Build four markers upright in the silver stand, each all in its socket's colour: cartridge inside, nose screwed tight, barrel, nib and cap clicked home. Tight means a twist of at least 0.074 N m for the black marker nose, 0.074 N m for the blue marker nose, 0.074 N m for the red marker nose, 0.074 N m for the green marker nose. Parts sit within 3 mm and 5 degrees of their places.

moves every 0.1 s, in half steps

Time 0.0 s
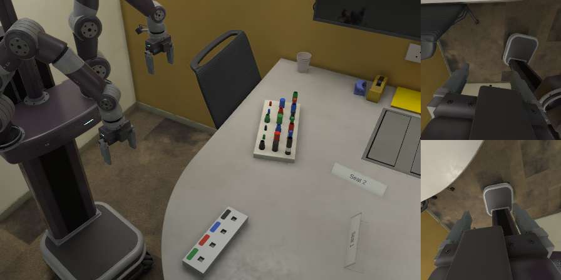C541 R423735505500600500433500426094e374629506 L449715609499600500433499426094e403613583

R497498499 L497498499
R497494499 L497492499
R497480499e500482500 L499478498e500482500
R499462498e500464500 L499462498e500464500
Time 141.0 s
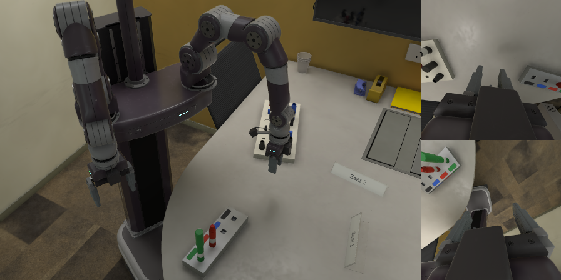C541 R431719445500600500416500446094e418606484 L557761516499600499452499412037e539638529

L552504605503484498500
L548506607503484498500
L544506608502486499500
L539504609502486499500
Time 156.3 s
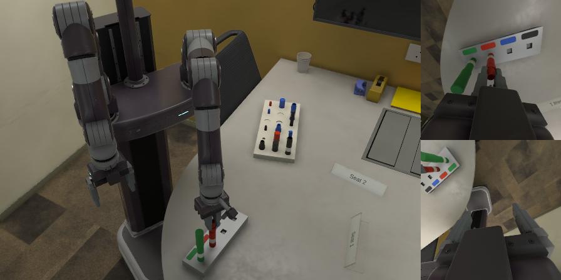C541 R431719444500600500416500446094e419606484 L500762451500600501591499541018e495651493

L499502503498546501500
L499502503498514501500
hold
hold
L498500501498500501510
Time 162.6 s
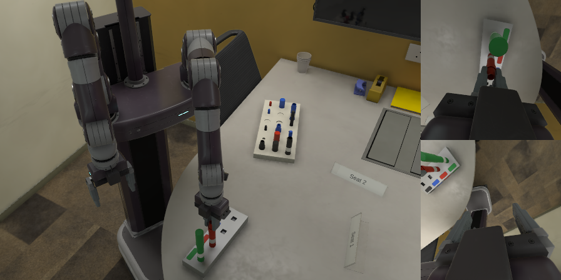C541 R431719444500600500416500446094e419606484 L499762451500600501427499568018e495651493

L501502502498614501500
L500502500498614501500
L500504500497616499500
L500504500497616499500
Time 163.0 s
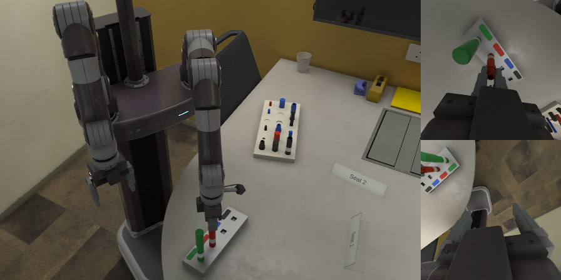C541 R431719445500600500416500446094e419606484 L500762451500600501502499600018e495651493

L501504502498616501500
L501504502498616501500
L501504502498616501500
L499504503497616499500
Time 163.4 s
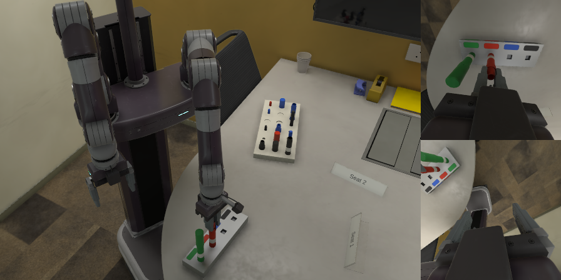C541 R431719444500600500416500446094e419606484 L500762451500600501576499566018e496651493

L499504503497590499500
L499504503500546500500
hold
hold
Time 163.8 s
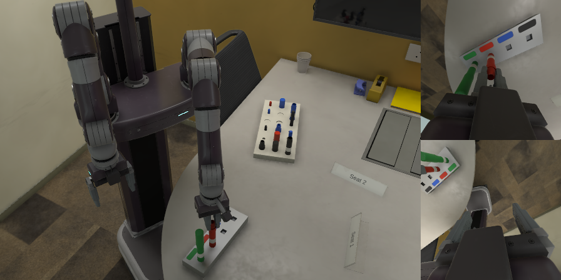C541 R431719444500600500416500446094e419606484 L499762451500600501595500530018e495651493

hold
L499500503498500501510
L499498503498492501509
L501498502500452500500
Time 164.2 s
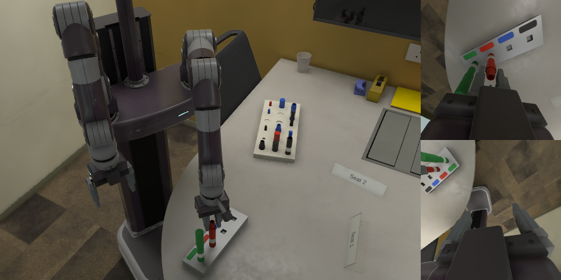C541 R431719444500600500416500446094e419606484 L499763451500600501594500535027e495651493

L501496502500410500500
L499496503499390498500
L499498503499386498500
L499498503500386500500
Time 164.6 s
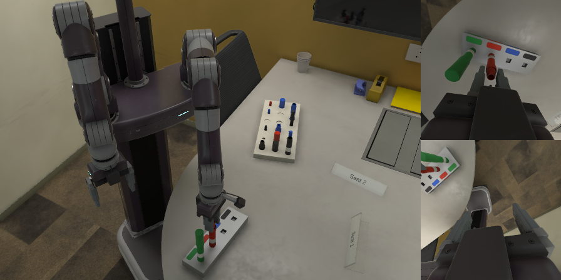C541 R431719444500600500416500446094e418606484 L499762451500600500540499591027e495651493

L501498502500386500500
L501498502500386500500
L499500503500384500500
L499500503498386501500
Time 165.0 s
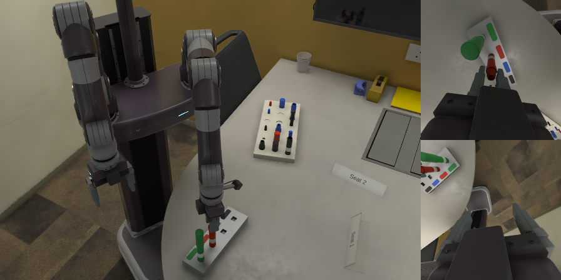C541 R431719444500600500416500446094e418606484 L499762451500600501459499591027e495651493

L499498503498386501500
L501498502500386500500
L501498502500386500500
L501498502500386500500
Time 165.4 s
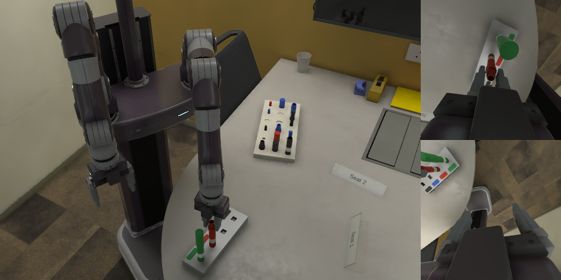C541 R431719444500600500416500446094e418606484 L499762450500600500405500531027e495651493

L499498503500384500500
L499498503500384500500
L499498503500386500500
L501498502498386501500
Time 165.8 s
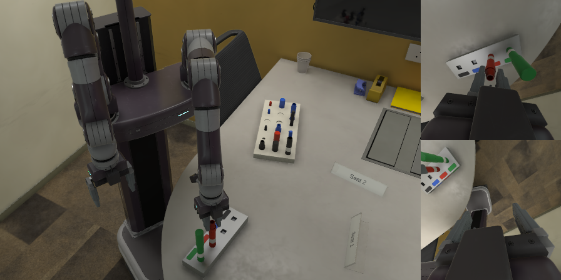C541 R431719444500600500416500446094e418606484 L499762450500600501413501450027e495651493

L502498503498386501500
L501498504500386500500
L499498503500386500500
L499500503500386500500
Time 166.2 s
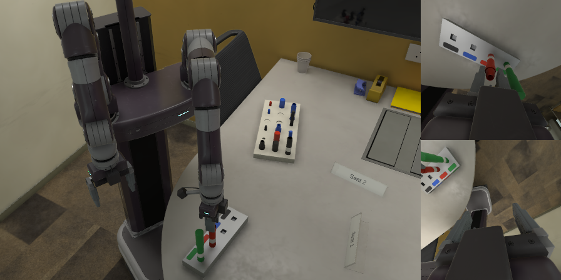C541 R431719444500600500416500446094e418606484 L499762451500600501479501402027e495651493

L501498502498384501500
L501498502498384501500
L499498503500386500500
L499500503500386500500
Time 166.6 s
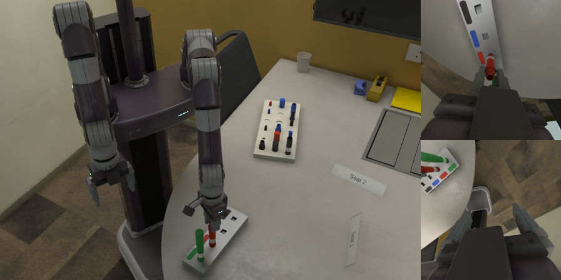C541 R431719444500600500416500446094e418606484 L499762451500600501558501419027e495651494

L501498502500386500500
L501498502500384500500
L499498503500392500500
L499498503500432500500
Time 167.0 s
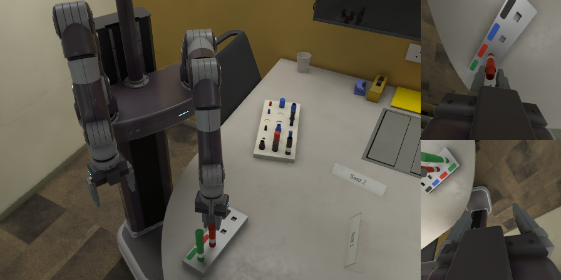C541 R431719444500600500416500446094e418606484 L499762451500600501599500484027e496651493

hold
hold
L499498503499500498472
hold
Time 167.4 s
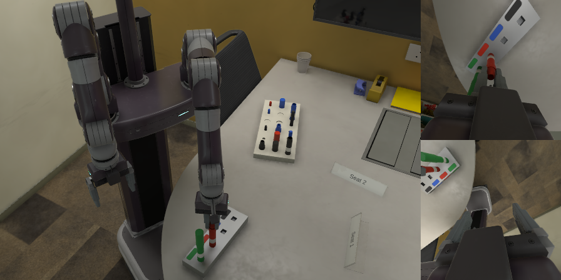C541 R431719444500600500416500446094e418606484 L499762451500600501599500489018e495651494

hold
hold
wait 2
L501500502500524500500
L501502502500566500500
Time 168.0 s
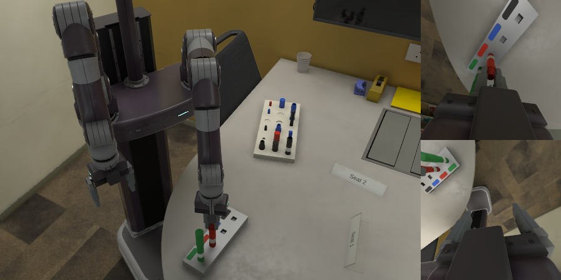C541 R431719444500600500416500446094e418606484 L499762451500600501597500476018e495651493

L501504502500596500500
L501506502500606500500
L501506502500608500500
L502504503500608500500
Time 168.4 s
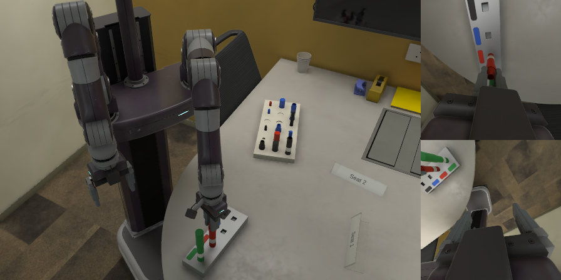C541 R431719445500600500416500446094e419606484 L499762450500600501554500416018e495651493

L502504503500608500500
L502504503500608500500
L502504503500608500500
L502504503499608498500
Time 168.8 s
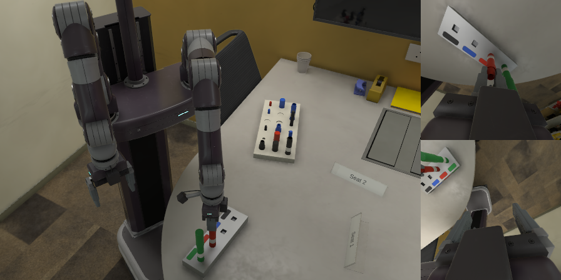C541 R431719444500600500416500446094e419606484 L499762451499600501479501402018e496651493

L501504502499592498500
L501504502499566498500
L501502502499544498500
L501502502499538498500
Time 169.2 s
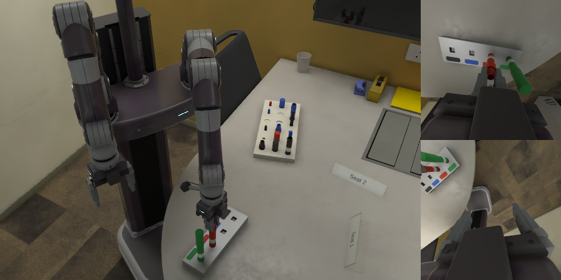C541 R431719444500600500416500446094e419606484 L499763451499600501438500422018e496651493

L501504502499536498500
L501504502499536498500
L502504503499552498500
L501504502499578498500
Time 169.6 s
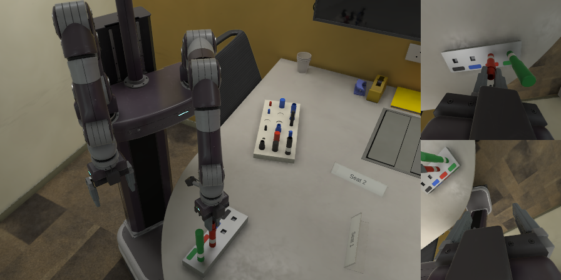C541 R431719445500600500416500446094e419606484 L499763451499600501415500447018e496651493

L501504502499600498500
L501504502499606498500
L503502501497608499500
L503502501497608499500
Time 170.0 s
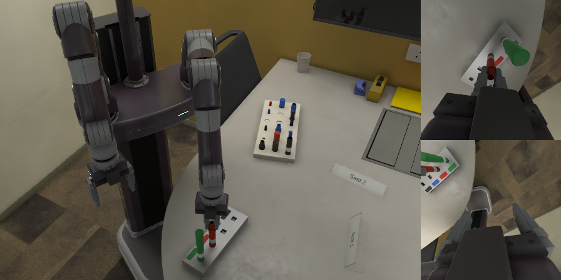C541 R431719445500600500416500446094e419606484 L499763451499600501402499521018e496651493

L503504501497608499500
L501502502499608498500
L500502500497608499500
L500502500497608499500
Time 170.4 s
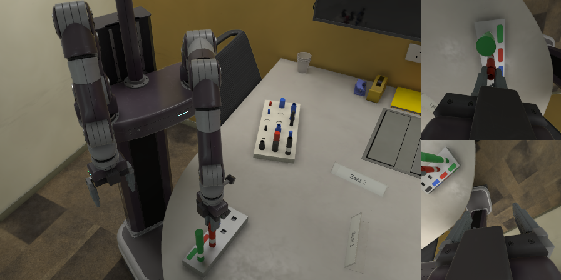C541 R431719444500600500416500446094e419606484 L499763451499600502445498584018e496651493

L500502500497608499500
L500504500497608499500
L500504500497608499500
L500504500497610499500
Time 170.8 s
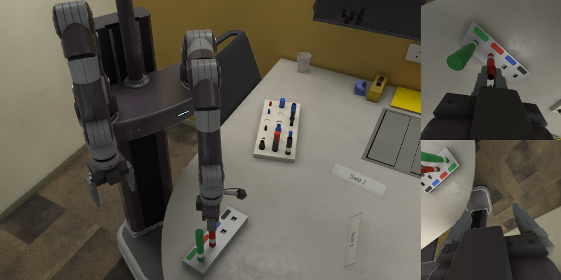C541 R431719445500600500416500446094e419606484 L499763451500600501520499598018e495652493

L500502500497610499500
L501504502498608501500
L501504502498608501500
L499504503498608501500
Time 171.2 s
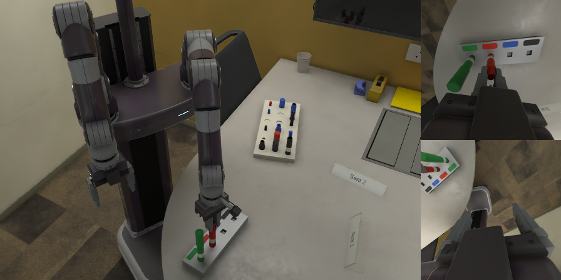C541 R431719444500600500416500446094e419606484 L500763451500600501584499555018e496652493

L499504503498586501500
L499504503498544501500
hold
hold
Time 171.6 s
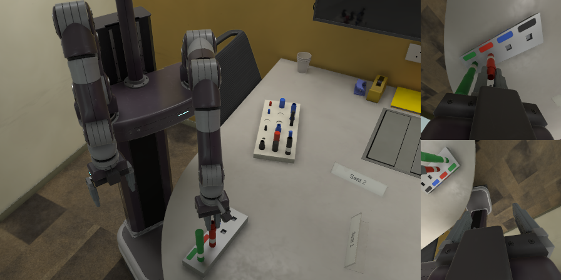C541 R431719445500600500416500446094e419606484 L500763451500600501596500529018e495651493

L499500503500500500510
L498498501500492500509
L500496500498456501500
L501496502498414501500
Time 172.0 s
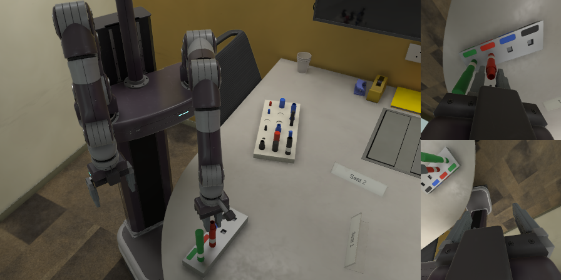C541 R431719444500600500416500446094e419606484 L500763450500600501588500548027e495651493

L501498504500394500500
L499498503500388500500
L499498503500388500500
L501498502500396500500
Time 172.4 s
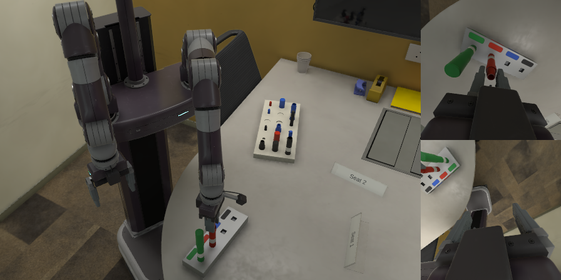C541 R431719444500600500416500446094e418606484 L499763451500600501526499597027e496651493

L501498502500434500500
L499498503500474500500
L499498503
L499498503499500498473
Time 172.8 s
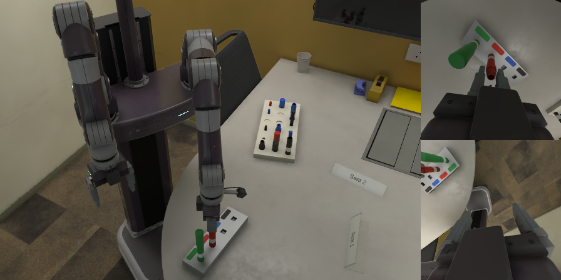C541 R431719444500600500416500446094e418606484 L499763451500600501506499600027e496651493

hold
hold
hold
hold
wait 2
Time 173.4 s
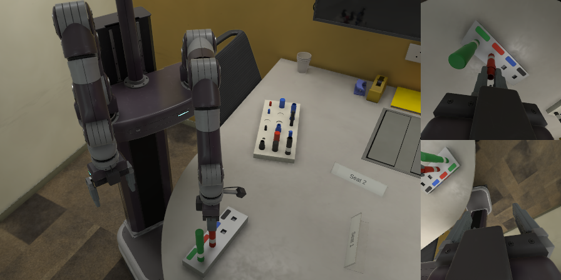C541 R431719444500600500416500446094e418606484 L499763451500600500506500600018e495651494

L501498502500510500500
L501498502500518500500
L501500502500522500500
L501500502500522500500
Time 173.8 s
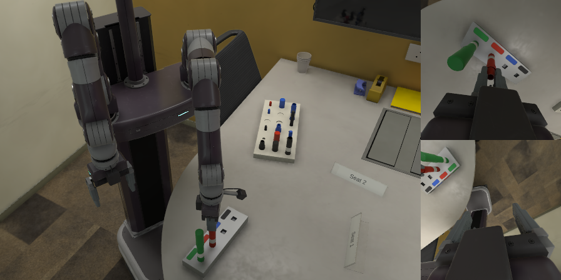C541 R431719444500600500416500446094e418606484 L499763450500600500515500599018e495651493

L499498503500496500500
hold
hold
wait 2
L501498502500502500500
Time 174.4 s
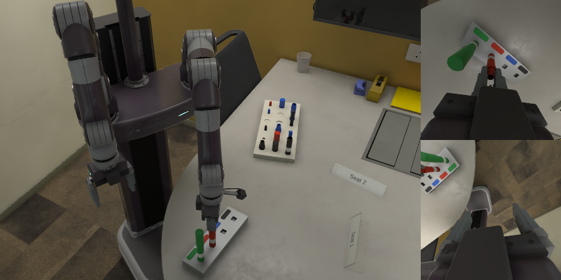C541 R431719444500600500416500446094e419606484 L499763451500600501513499599018e495651493

L501498502500506500500
hold
hold
L499498503500500500519
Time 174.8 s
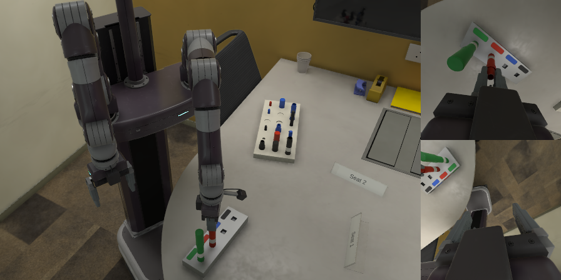C541 R431719444500600500416500446094e418606484 L499763450500600501515499599018e495651493

L499496503500498500500
L499488503500492500500
L502478503498482501489
L508460509498468501500
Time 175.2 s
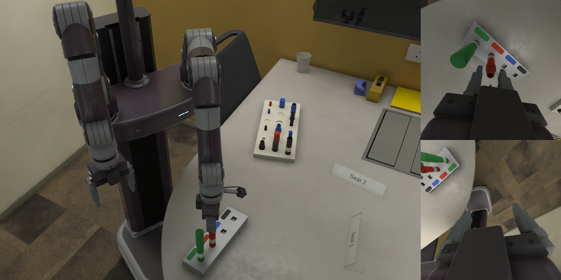C541 R431719444500600500416500446094e418606484 L499760451500600500508500600037e495649494

L522448519500458500500
L548458540502454499500
L572478560500454500500
L582496572500454500500
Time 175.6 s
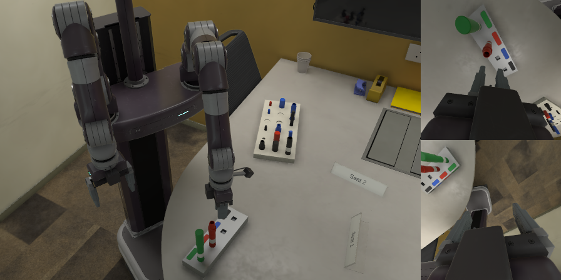C541 R431719444500600500416500446094e418606484 L509753458500600500476500597026e501640500

L585506576500454500500
L582510580502454499500
L582510582502454499500
L580510583502454499500
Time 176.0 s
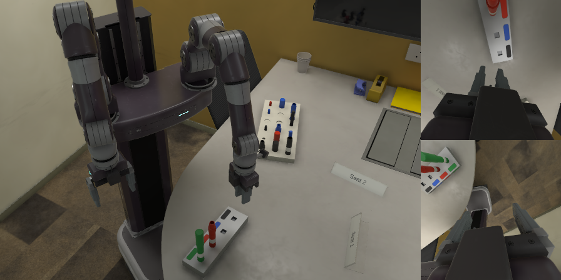C541 R431719444500600500416500446094e418606484 L526754474500600500445500584026e513637506

L576512584502454499500
L574512588502454499500
L572510589499454498500
L567512592500454500500
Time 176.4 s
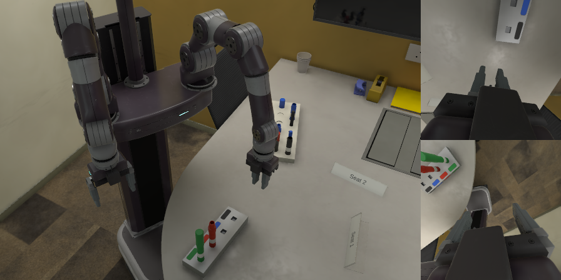C541 R431719445500600500416500446094e418606484 L542757491499600499420500560026e525636515

L564512595502454499500
L562512596502454499500
L560512600502454499500
L556512602502454499500
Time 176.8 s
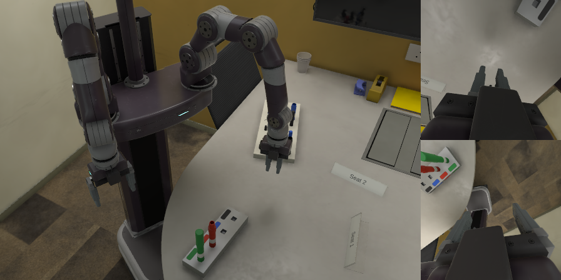C541 R431719445500600500416500446094e418606484 L555759511499600499405499530026e536637527

L550512604502454499500
L546512604502454499500
L543512606502454499500
L538512607502454499500
